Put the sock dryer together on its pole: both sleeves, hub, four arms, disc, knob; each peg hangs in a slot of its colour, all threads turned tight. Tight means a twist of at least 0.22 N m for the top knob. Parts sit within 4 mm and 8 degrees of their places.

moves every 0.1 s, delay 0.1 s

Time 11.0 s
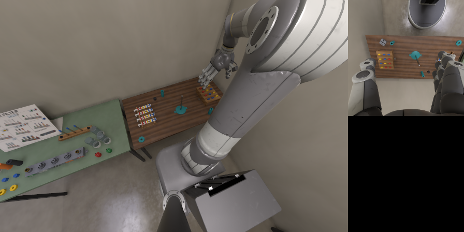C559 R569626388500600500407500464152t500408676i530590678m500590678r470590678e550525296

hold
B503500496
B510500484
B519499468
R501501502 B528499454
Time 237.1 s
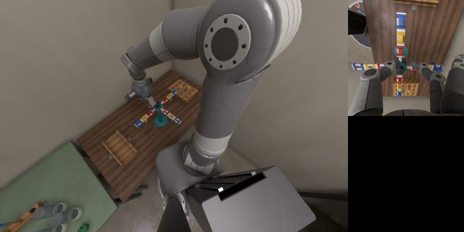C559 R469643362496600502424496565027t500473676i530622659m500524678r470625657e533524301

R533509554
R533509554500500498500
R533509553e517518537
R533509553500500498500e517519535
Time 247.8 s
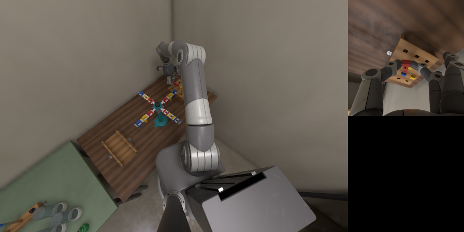C559 R507682443512599497529499596018t500478675i530600674m500519677r470595676e533568360

R541490491510510527500e555465471
R538491492511510526500i500496502m500485495e553474472
R537492493511510525500e552483473
R537494492511510523500e553491474
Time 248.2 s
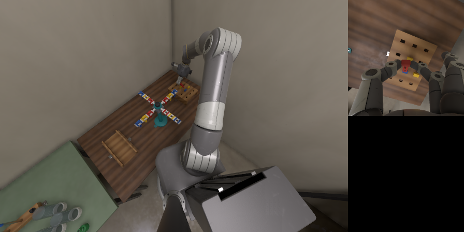C559 R523678440475596514543498590018t500478675i530597675m500519677r470595676e555556347

R535495492512509522500e556498474
R534496492512509521500e558505474
R535498492513508520500e559513474
R535499493513508519500e559520473
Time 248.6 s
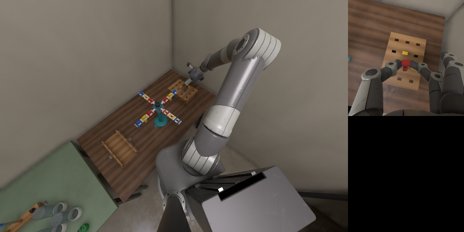C559 R538676437450580535556499583018t500478675i530596676m500520677r470595676e578557336

R534503493513508518500e561530472
R532510493513507518500
R526516495511506514500
R514518497
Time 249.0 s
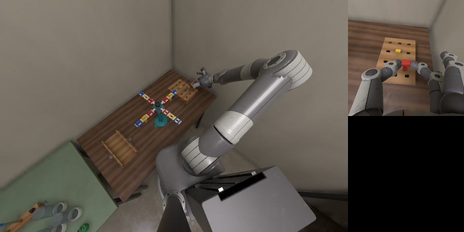C559 R551678434438557554565499576018t500478675i530596676m500520677r470595676e603572324

R502515499502501503500
R499508501
hold
hold
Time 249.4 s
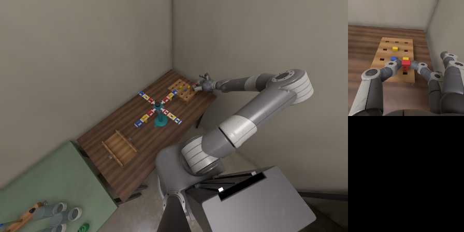C559 R553682434436553557566499575018t500478675i530596676m500520677r470595676e607578324

hold
R500502500499501498500
R500503499497502496500
R499503499497502495500
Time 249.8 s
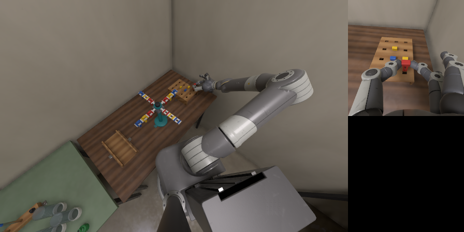C559 R553683434438555557567499574018t500478675i530596676m500520677r470595676e605576324

R499503500497502495500
R500502500
hold
hold
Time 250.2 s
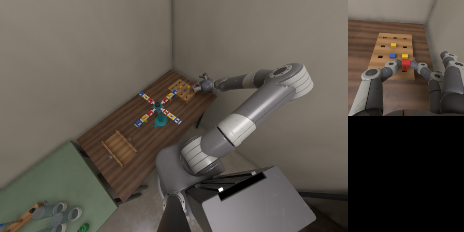C559 R553684433442560556568498573018t500478675i530596676m500520677r470595676e603573325

hold
R499501501
R499502501
R500503501
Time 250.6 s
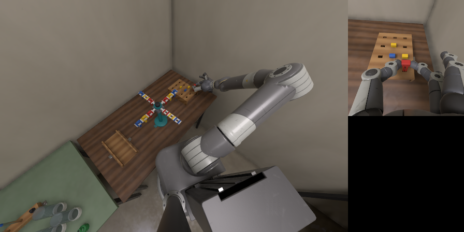C559 R553684434442560556568498573018t500478675i530596676m500520677r470595676e603574326

R500505500
R500508500
R500511500
R500515500
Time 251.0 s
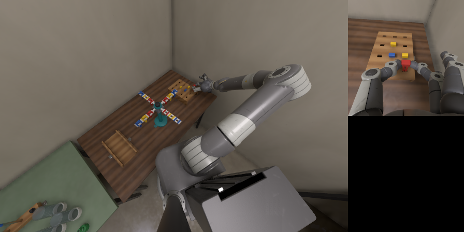C559 R553687434442560556568498573018t500478675i530596676m500520677r470595676e604576327

R500518500
R500518499
R500516499
R500512500
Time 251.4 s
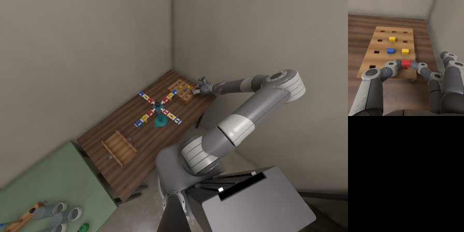C559 R553695434442560556568498573018t500478675i530596676m500520677r470595676e607583328

R500508500
hold
hold
Rt500505498m500492497
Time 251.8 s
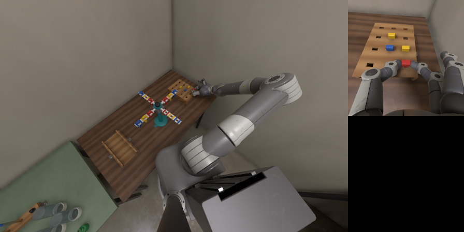C559 R553697434442559556568498573018t500478675i530596676m500520677r470595676e607585328

Rt500499500m500499500
Rt500498500m500501500
R500502499t500497500m500502500
R500502499t500496500m500503499
Rt500493501i500508496m500506500r500508496
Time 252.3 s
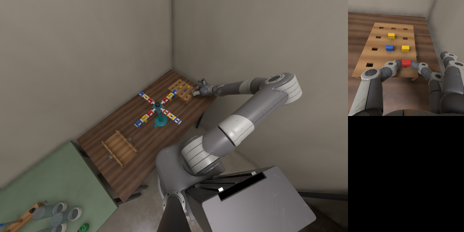C559 R553697434442559556568498573022t500477675i530596676m500522678r470595676e607585328

Rt500491501i500517490m500506500r500517491
Rt500490502i500517490r500517490
Rt500490502i500516489r500516489
Rt500491502i500514489r500512491
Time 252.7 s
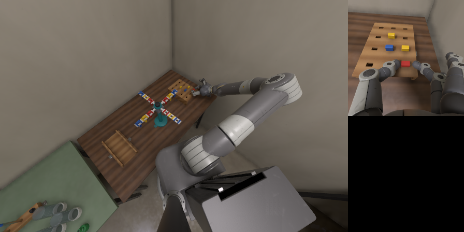C559 R553697434442559556568498573033t500472675i530611668m500528678r470610668e607585328

Rt500491502i500511491r500512491
hold
Ri500504497r500505496
hold
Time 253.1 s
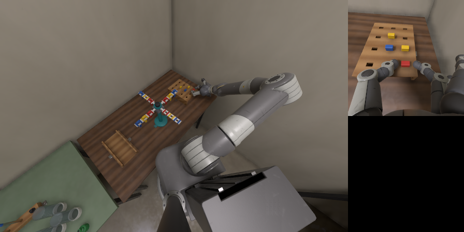C559 R553697434442559556569498573037t500468676i530624657m500529678r470624658e607585328

hold
R502492495t500503501m500496501
R506481492499501499500t500504500m500496500
R507475493496508496500m500496500
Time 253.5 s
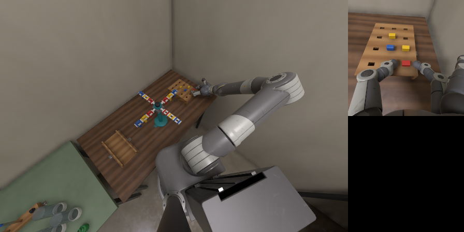C559 R555693432443560556569498572035t500468676i530625657m500526678r470624657e607580326

R503478495492516493500t500502499
R498486499488522491500t500504498i500498502m500493498r500499501
R495492501485525491500t500503500i500499500m500499500r500501499
R495496501487520493500t500503500i500499501m500495499r500499500
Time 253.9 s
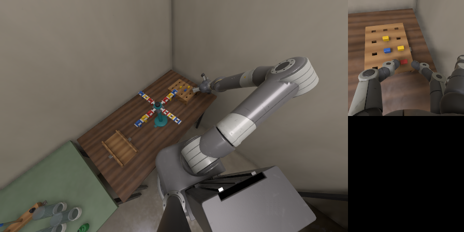C559 R556687431468575558588500548026t500472675i530624658m500521677r470624658e594563326

R497497501491513495500t500507498i500496504m500491497r500497503
R499498501493509497500t500501501i500502499m500502501r500502498e457478516
R499498502494508498500e458482515
R498499501495508498500t500498501r500504496
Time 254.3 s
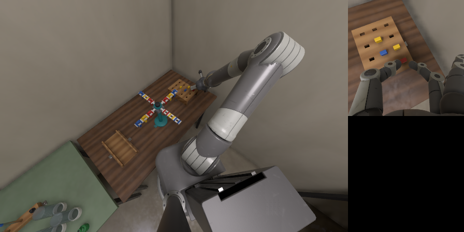C559 R555687431481582553594501533022t500475675i530622659m500521677r470623658e575553333

R498498501495509498500i500503497
R499498501494509497500
R498498503494508498500
R497498503494509499500i500503497
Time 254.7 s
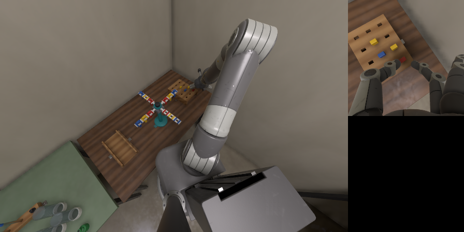C559 R555686432489587548598501520026t500474676i530622659m500523678r470625657e555548339

R499498501494509499500e453499510
R499498501494509499500i500504496e458501508
R499499501493509499500e462504508
R498500502493509499500
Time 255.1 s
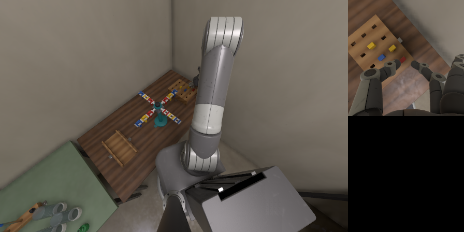C559 R555685433496591541600502506026t500474676i530622659m500523678r470625657e537547343

R498500502493510499500e467507508
R498498503489515500500e463513511
R499498504486520502500
R498498506484524503500
